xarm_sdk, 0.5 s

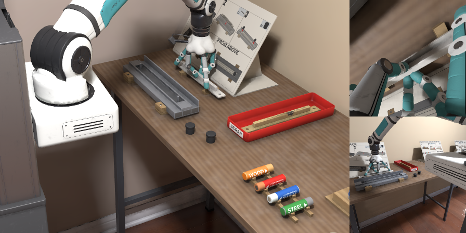R 618 370 896, 0 0 -100, 99 10 0, 8, tips 0 -11 145, 101 -33 139, 7 11 145, -6 11 146, -100 -32 139. Camera -212 -1262 1812, 35 78 -51, 92 -40 2
arm.set_servo_cartesian([617.9, 369.9, 896.3, 179.9, -0.1, 95.7])
arm.set_gripper_position(43)
arm.move_thumb(0.0, -11.1, 145.5)
arm.move_index(100.8, -32.7, 139.3)
arm.move_middle(6.5, 10.6, 145.5)
arm.move_ring(-6.4, 10.7, 145.6)
arm.move_little(-100.2, -32.4, 139.1)

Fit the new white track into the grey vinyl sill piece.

arm.set_servo_cartesian([599.2, 368.4, 948.0, 179.9, -0.1, 95.7])
arm.set_gripper_position(33)
arm.move_thumb(0.0, 12.5, 127.9)
arm.move_index(91.8, -29.7, 143.8)
arm.move_middle(-5.4, -9.2, 130.5)
arm.move_ring(5.5, -9.1, 130.7)
arm.move_little(-90.3, -29.7, 144.7)
